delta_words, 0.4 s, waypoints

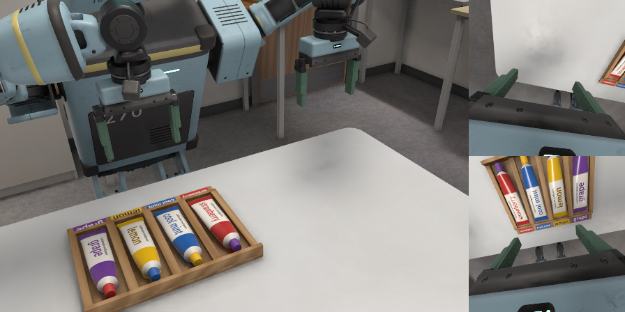R -179 374 680, 0 100 0, -90 0 -43, 110. L 173 368 847, 0 100 0, -90 0 -43, 110. Base. Camera 553, -2 51 86, 100 5 0

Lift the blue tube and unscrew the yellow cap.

R right 23 down 28 near 33 close 26 L left 14 up 24 near 35 tipnear 4 tipleft 9 close 31 B500500500
